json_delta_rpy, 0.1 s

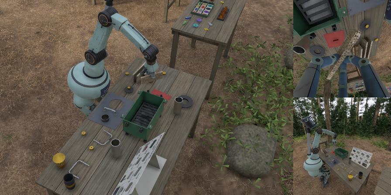R 410 3 287, -4 29 -96, -66 71 24, 5, tips 0 -16 146, 6 6 143, -4 6 144. Base. Camera 952 -1382 1575, -27 65 -71, 90 42 5

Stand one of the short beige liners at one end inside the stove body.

{"arm": {"position": {"x": 9.3, "y": -24.3, "z": 5.9}, "rotation": {"roll": 1.3, "pitch": 1.2, "yaw": -3.3}, "grip": 0.19}}
